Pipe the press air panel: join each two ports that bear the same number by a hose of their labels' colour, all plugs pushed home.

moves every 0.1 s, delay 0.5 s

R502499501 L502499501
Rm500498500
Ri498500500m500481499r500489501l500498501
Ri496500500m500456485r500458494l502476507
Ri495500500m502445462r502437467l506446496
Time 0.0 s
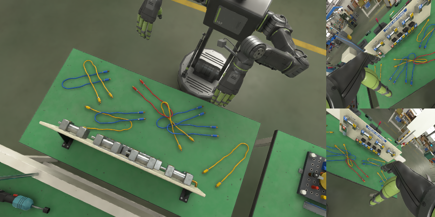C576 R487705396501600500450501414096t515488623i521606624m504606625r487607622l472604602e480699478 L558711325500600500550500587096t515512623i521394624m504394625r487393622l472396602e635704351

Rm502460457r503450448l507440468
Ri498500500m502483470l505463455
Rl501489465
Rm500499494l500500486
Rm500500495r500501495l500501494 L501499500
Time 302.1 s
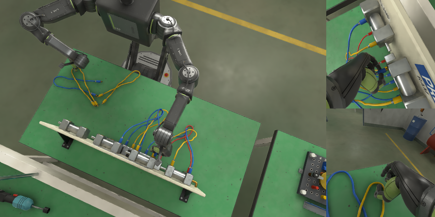C576 R355811397467593483455500589014t517526607i518568608m506544574r490541566l479539559e332735422 L488768262439579494423444531001t518465606i518443608m507455563r490457556l478458551e527724344

L493497492501498499500
L492497492501497499500
L491497490501497499500t504479486
L490497489501498499500
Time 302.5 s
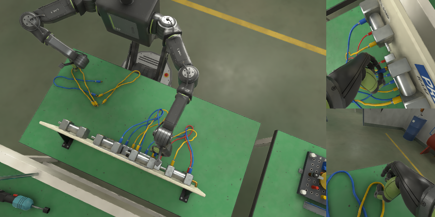C576 R355811397467593483455500589014t517526607i518568608m506544574r490541566l479539559e332735422 L488768262439579494423443530001t517465605i519443607m507455563r490457556l478458551e526724344

L490498490
L492497492500500500500
L492497494
hold
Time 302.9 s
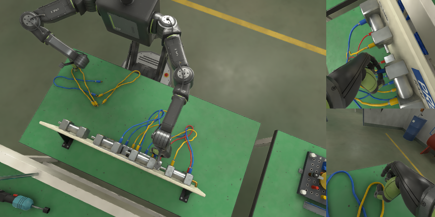C576 R355811398467593483455500589014t517526607i518568608m506544574r490541566l479539559e332735422 L488768260441580494421444525000t515464605i518443607m507455563r490457556l478458551e518724342

hold
L496498498497504501500
L499498503496507502500
L499498505497507502500
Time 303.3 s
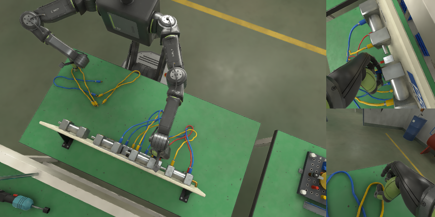C576 R355811398467593483455501589014t517526607i518568608m506544574r490541566l479539559e332735422 L487768258442581494420444522000t512463604i518442608m507455563r490457556l478458551e513725341

L499498505498505501500
hold
L498497504499501500500
hold
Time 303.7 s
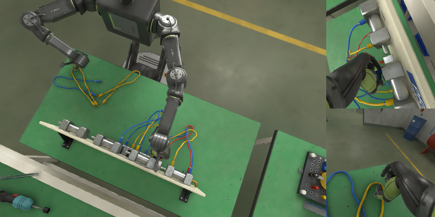C576 R355811398467593483455500589014t517526607i518568608m506544574r490541566l479539559e332735422 L487768259441580493421444525000t513463604i518442607m507455563r490457556l478458551e519724342

hold
R499504503t500504499i500495500 L499498502t503484491i503518489
R499509504t501507498i501494498m500500499r500500499l500501499 L499498501t501494497i501507497
R499511504t500504500i500496500m500500499r500499500l500501500 Lt500501500i500499500
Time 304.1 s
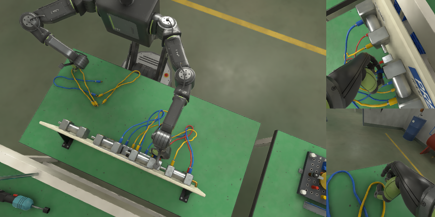C576 R355811397467593483455500589014t517526607i518568608m506544574r490541566l479539559e332735422 L487768259439579494423444531000t515464605i519442607m507455563r490457556l478458551e524724343

R500511502t501507497i501493497m500500499r500500499l500500499 L499498502t500503500i499498500
R500510501t500499501i500500501m500500501r500500501l500500501 L503495503t500505500i499496499
R500507501t500503498i501495498m500500499r500500499l501500500 L508490506t501510502i499492499m500501505r500502504l500501504
R500503501t499497502i499503502m500500501r500500501l501500501 L515482514499499500500t502507502i499492499m500501506r500501504l500501503e521489510
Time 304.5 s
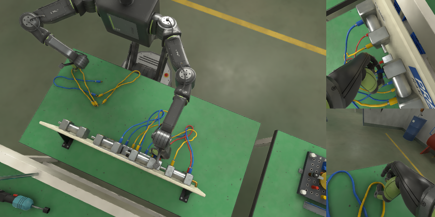C576 R354813397467593483455500589011t517528606i518565608m506544574r490541566l479539559e332736422 L487768259439579494423444531000t515464605i519442608m507455563r490457556l478458551e524724343

L519475522498499501500t502504501i500496500m500500506r500502507l501502506
Rt499496502i499505502 L508473533497499501500t501500500m500500506l501501503
Rt499496502 L491475540497498501500m500500505r500500504l500500503
Ri499504502 L480477542497498501500r500500502l500500502
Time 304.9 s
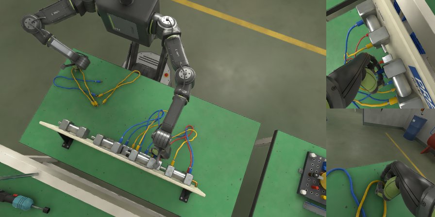C576 R354817398467593483455500589004t518533605i518561607m506543574r490540566l478539559e333738421 L488767260439579494423444531007t515468605i518438608m507455563r490457556l478458551e525724343

Rt499497502 L475479542498499501500r500500502
L475481539498499501500m500500501
R499502501 L477483535498499501500r500500501l501500501
Rt500497502 L483488525r500500501
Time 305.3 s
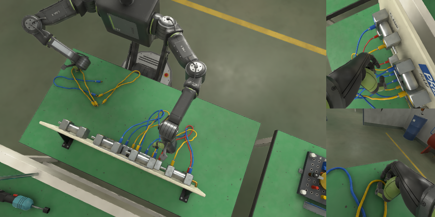C576 R355817398467593483455500589006t518532606i518562607m506543574r490540566l479539560e333738421 L492757270439578490423444532015t517474607i518432607m507456571r490460563l478460557e540719351

L490493514
L495497506500500500500
L498498503
hold
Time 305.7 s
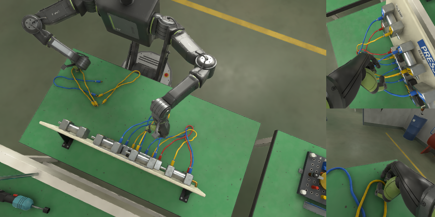C576 R355817398467593483455500589007t517531606i518563608m506543574r490540566l479539560e333738421 L483749287438577485423444532014t517474607i518432607m507456574r490460565l478461558e546716356

L499498501
Rt499502501i500497501
R499503501t500504500i501496500
R499505501i501495500
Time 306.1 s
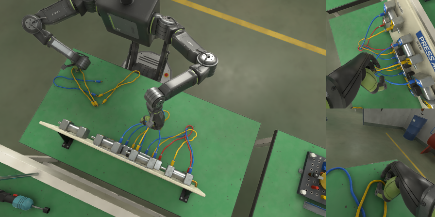C576 R355817398467593483455500589007t518531606i518563608m506543574r490540566l479539560e333738421 L479747292438576484423444532014t517474607i518432607m507456574r490460566l479461559e546716356

Rt500503500i501495500
Ri500496501
Rt499502501i500496501
Rt499497501i500496501
R499505502i500496501
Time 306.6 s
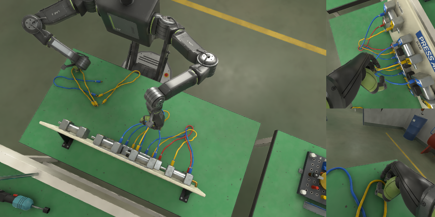C576 R355817398466593483455500589003t518534606i519560607m506543574r490540566l479539560e333738421 L479746292438576484424444532014t517474607i518432607m507456574r490460566l479461559e546716356

Ri500496501
Ri500497501
Ri500497500
Ri500497500
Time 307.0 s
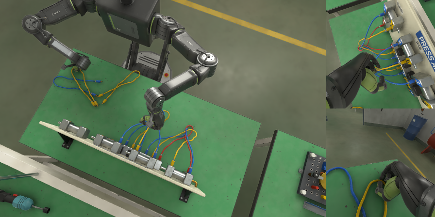C576 R355818398466593483455500589000t518535606i519555607m506543574r490540566l479539560e333739421 L479746292438576484424444532014t517474607i518432607m507456574r490460566l479461559e546716356

hold
R500504500i500497500
R500502501
R499499501t499503499i500498499
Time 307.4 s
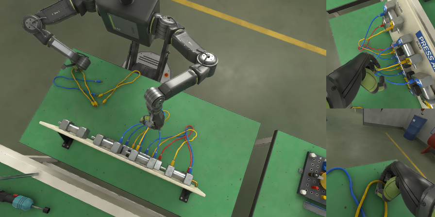C576 R354818398466593483455500589000t519533605i519551607m506543574r490540566l479539560e333739421 L479746292438576484424444532014t517474607i518432607m507456574r490460566l479461559e546716356

R499495501t500513494i502490493m500500497r500500497l500500498
R500488501t502522488i504482486
R500476502t502519489i504483487m500500497r500500497l501500497
R500465501500499501500t501515492i503486490m500500497r500500497e499472504
R502458497500498501500t500512494i502489493m500500497r500500497l501500497e503464501
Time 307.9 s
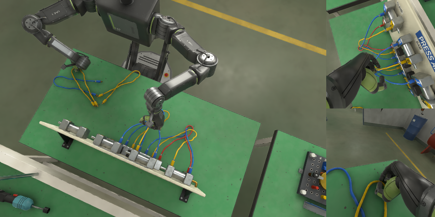C576 R354818398467593483455500589000t518533606i519550607m506543574r490540566l479539560e332738422 L479747292438577484423444532014t517474607i518432607m507456574r490460566l479461559e546716356

R504456492500496501500m500500497r500500497e507462499
R506457488500494501500t501514493i503487491m500500497r500500497l500500498e510462498
R507458485500492501500m500500497r500500497l500500498e514459497
R508459484500490501500t501513493i503488492m500500497l500500498e516461497
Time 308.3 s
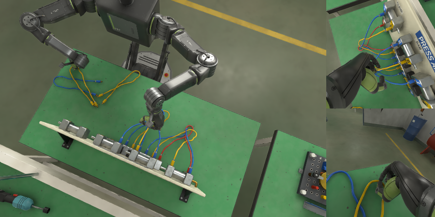C576 R354808398467593483454500589000t519535606i519550607m506543570r490540563l479539557e332732423 L479746292438576484423444532014t517474607i518432607m507456574r490460566l479461559e546715356

R508462484500490501500m500500497r499501498l500501498e516465499
R505477490m500501498e511479499
R502493497m500501498
Rm500501499r500501499l500501499
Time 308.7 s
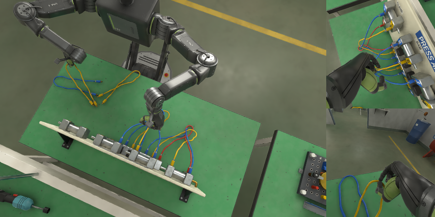C576 R357790393468592479446500584000t518535607i519550608m506544566r491540559l479539554e336715423 L479746292438577484423444532014t517474607i518432607m507456574r490460566l479461559e546716356

R499500501
Rr500502499l500501499
hold
R502490497499497500500
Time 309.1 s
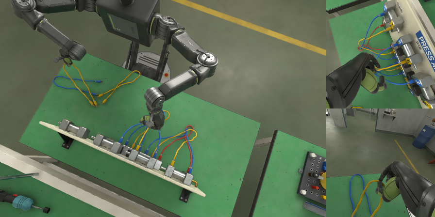C576 R360779388469592477439500579000t518535607i519550608m506544563r490541557l479540552e341705422 L479746292438576484424444532014t517474607i518432607m507456574r490460566l479461559e546716356

R506474489499492500500e513476503
R510463484499489501500e519467505
R511459484499489501500e522465508
R511459484500489501500e518471509
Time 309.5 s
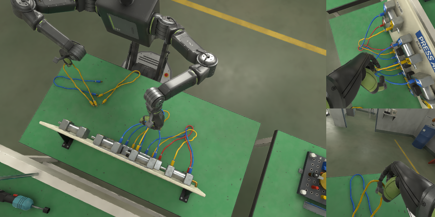C576 R359779388469592477439500579000t518535607i519550608m507545563r490542556l478542551e341705422 L479746292438577484423444532014t517474607i518432607m507456574r490460566l479461559e546716356

R510459483500488501500e518473510
R511460482499487500500e519475511
R512461483499486500500e515480510
R513462481499484501500e511487507
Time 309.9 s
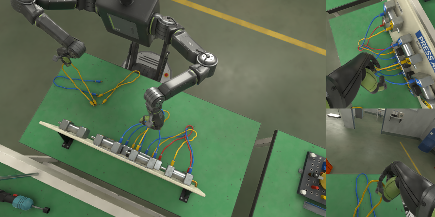C576 R363766381472592471429500570000t518535607i519550608m507545563r490543556l478542551e348693425 L479747292438577484423444532014t517474607i518432607m507456574r490460566l479461559e546716356

R515464480499483501500e509491504
R518467478499481501500e508493502
R521470475499478500500t501515492i503487490e507495500
R524476473499476500500t501517490i503485488e506497497
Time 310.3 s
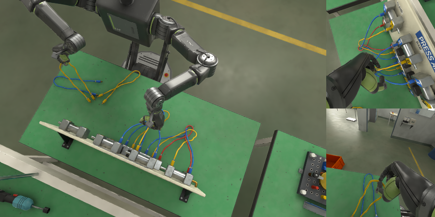C576 R369748373478591466416500555000t518535607i519550608m507545563r490543556l478542551e355683429 L479746292438576484424444532014t517474607i518432607m507456574r490460566l479461559e546716356

R527482472499473500500t501519488i504483486e504500495
R529488472500471500500t502521486i505481484e501503493
R531490473500470500500t502524484i505479482e500505492
R532491473499470500500t503526482i506478480e498507489
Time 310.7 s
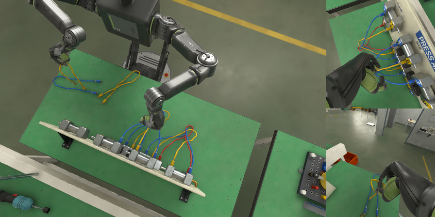C576 R377734362488591460404500529000t518535607i519550608m507545563r490543556l478542551e359680430 L479747292438576484423444532014t517474607i518432607m507456574r490460566l479461559e546716356

R531493473499470499500e495512485
R531495472500470499500i506477479
R530497470500470499500
R528500467499470500500t503526481
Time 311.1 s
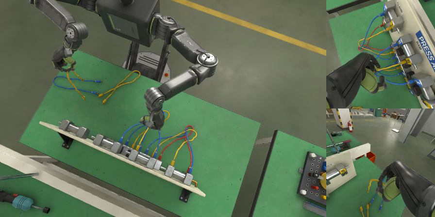C576 R390728350505591459401500487000t518536607i519550608m507545563r490543556l478542551e360680427 L479746292438576484423444532014t517474607i518432607m507456574r490460566l479461559e546716356

R525504465499472500500i506477478
R521511465499475499500
R518519468499478499500
R512528478500484499500
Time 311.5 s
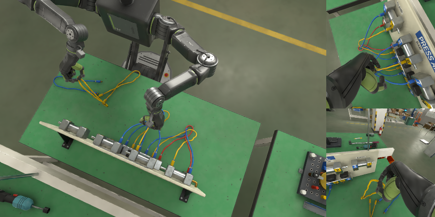C576 R405726337523591465416500445000t518536607i519550608m507545563r490543556l478542551e359685420 L479746292438576484423444532014t517474607i518432607m507456574r490460566l479461559e546716356

R507538492500492499500
R506542505
R510539515t502523484i505480482m500501499r500501499e497508497
R516532523t501519488i504483486m500501498l500501499e501502498
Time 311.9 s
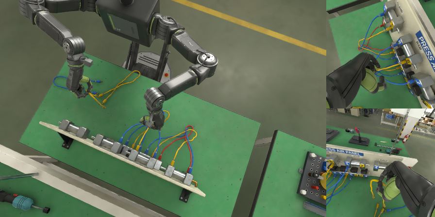C576 R415731322534591476443500418000t518536607i519550609m507545563r490543556l478542551e360694410 L479747292438576484423444532014t517474607i518432607m507456574r490460566l479461559e546716356

R522527528t501514492i503486490r500501498
R525525530i503487490r499501499
R524525529m500500501r499500500
R524527529l500499501
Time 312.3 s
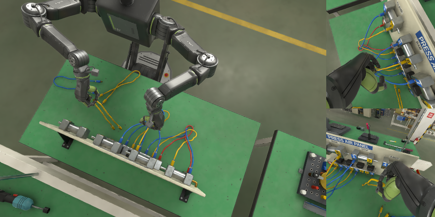C576 R419747321536591478449500414000t518536607i519550609m507545563r490543556l478542551e358701406 L479746292438577484423444532014t517474607i518432607m507456574r490460566l479461559e546716356

R523527529
R523527528
R522528527
R522529527e520508484
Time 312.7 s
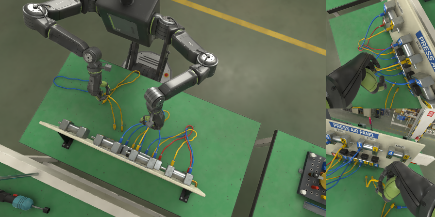C576 R430759333536591478448500414000t518536607i519550609m507546561r490544555l478543550e360701404 L479746292438576484424444532014t517474607i518432607m507456574r490460566l479461559e546716356

R522529527e523509483
R521531526e524514482
R519533525e524520481
R518534523e518536479
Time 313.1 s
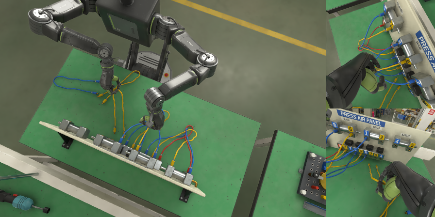C576 R440772345536591478448500414000t518536607i519550609m507546562r489543555l477542551e367704399 L479746292438576484423444532014t517474607i518432607m507456574r490460566l479461559e546716356

R518534522e513554478
R518535520e510565481
R517536519e511568488 Le500499500
R515536519500499499500e511567496
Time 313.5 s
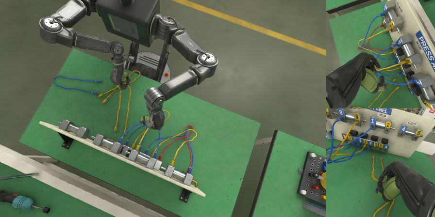C576 R449786356536591478448500414000t518536607i519550609m507546562r489543555l477542551e377710391 L479747292438577484423444532014t517474607i518432607m507456574r490460566l479461559e546716356

R514534517e510559501
R511528513e509547504
R507520510e506538506
R504510506e503524505
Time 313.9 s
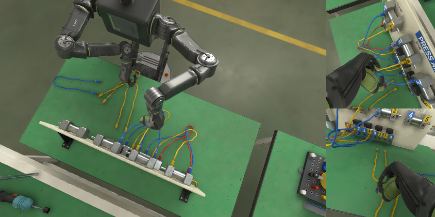C576 R457802364536591478448500414000t518536607i519550609m507546562r489543555l477542551e382736383 L479746292438576484423444532014t517474607i518432607m507456574r490460566l479461559e546715356

Re501511503
R499500501
hold
hold
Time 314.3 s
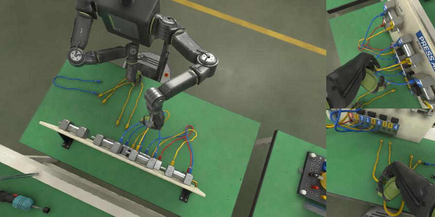C576 R462814370536591479449500414000t518536607i519550609m507546562r489543555l477542551e386757385 L479746292438576484424444532014t517474607i518432607m507456574r490460566l479461559e546715356

hold
Rt500512493i502490492m500499501r500500501l501500501 L492500505
Rt500504496i501500496m500499504r501497503l501499504e499506502 L482501510499500499500
Rt499494500i498513499m500499507r501496506l501498506 L471503515497500496500
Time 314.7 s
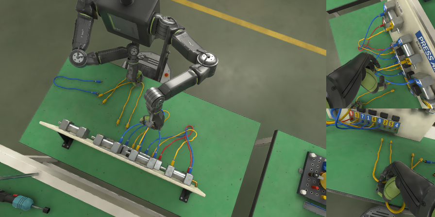C576 R462816370536591479449500414000t518536607i519550609m507546562r489543555l477542551e385760386 L479746292438576484424444532014t517474607i518432607m507456574r490460566l479461559e546715356

Rt499490500i498517500m500499510r500498509l501498507 L463506519496499494500
Rt498489501i497516500m500499508 L458511522495499493500e473487490
R500499501t499495500i499507500 L456515523494499492500
Rl500500501 L457519522494498492500
R500498501r500500501 L459524521494498491500
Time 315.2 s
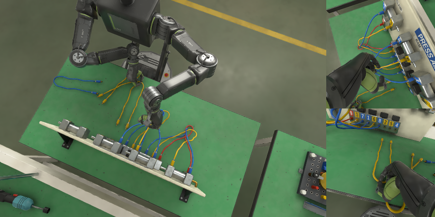C576 R463816370536591479449501414000t519536606i520552607m507545565r490541558l478541553e385762386 L474747294438577483423445533014t517474607i518432607m507456574r490460566l479461559e543714354

R499493501e499503501 L464530518494499491500
R499485501500501500500e497506502 L468536515495499492500
R496472500502507498500e498513505 L473541512495499492500
R490461498504514497500e499502501 L478543508495499492500
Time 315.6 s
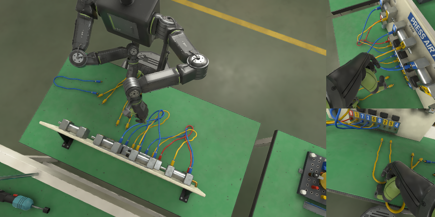C576 R462816370536591479449500414015t517526607i517568607m507543574r490540565l479539559e385762386 L456753303448582476417457535014t517474607i518432607m507456574r490460566l479461559e528709349

R477461493506519496500e489484497 L486547503494498492500
R464466490507521494500e476468498 L494548498494498492500
R454476491506521494500e463463503 L504546493495499492500
R448483495506521494500e456460509 L511544490495499491500
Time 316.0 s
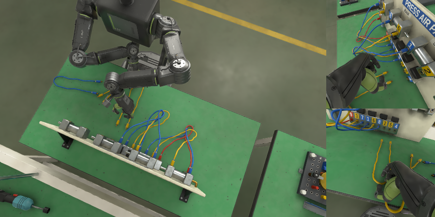C576 R462811370536591479447501415015t517526607i517568607m507543574r490540566l478539559e384764387 L442768309459586468411471536014t517474607i518432607m507456574r490460566l479461559e510711344

R446487499506521493500e453460516 L513541491495499492500
R445488501505522492500e452461522 L511538495496499493500
R445489501504522492500e455464529 L507528498497499495500
R445490499504521492500e455477535 L503519500
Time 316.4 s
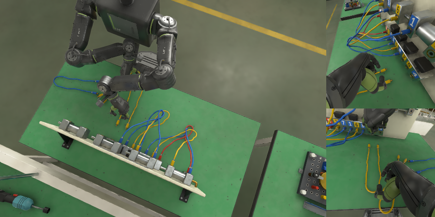C576 R450796366537590476426513434015t517526607i517568607m507543574r490540566l478539559e375753387 L437789309471587460408486536014t517474607i518432607m507456574r490460566l479461559e497720341

R446490497503521492500 L500509501
R447489495503521492500
R447488493502521492500
R448490491501521492500
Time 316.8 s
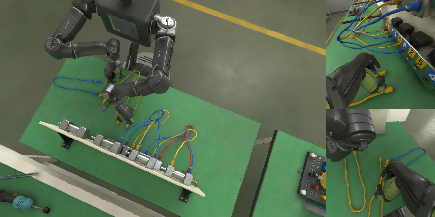C576 R427790365539588471411526462015t517526607i517568607m507543574r490540566l478539559e355737396 L443807305481587454406498535014t517474607i518432607m507456574r490460566l479461559e491729340

R448490490500521492500
R449489489499521492500
R452490490499520492500
R457491490499518493500
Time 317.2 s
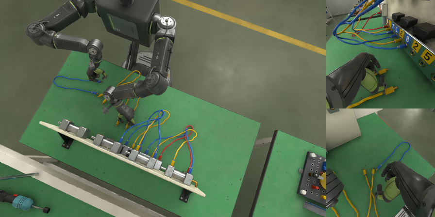C576 R403786363539584462408539493015t517526607i517568607m507543574r490540566l478539559e338735413 L443811305482587453406500535014t517474607i518432607m507456574r490460566l479461559e491731340

R469493492498512496500
R480495495499506498500
R491496498
hold
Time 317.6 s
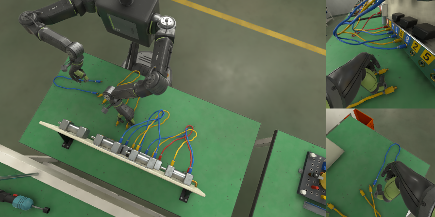C576 R380782358536579450416551521015t517526607i517568607m507543574r490540566l478539559e329736428 L442811305482587453406500535014t517474607i518432607m507456574r490460566l479461559e491731340

hold
hold
hold
L501499500
